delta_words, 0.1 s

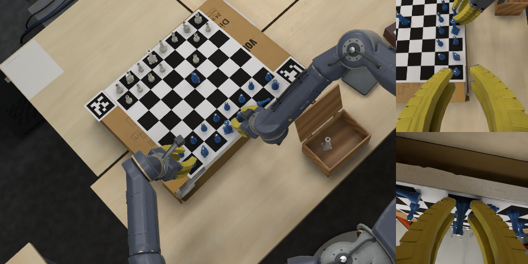R -88 1791 781, -41 79 46, -69 6 -72, 24. L -254 1643 596, 38 83 41, 73 0 -68, 28. Camera 2653, -12 92 38, 99 13 0

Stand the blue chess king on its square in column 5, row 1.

R right 2 up 2 near 1 close 1 L right 0 close 1
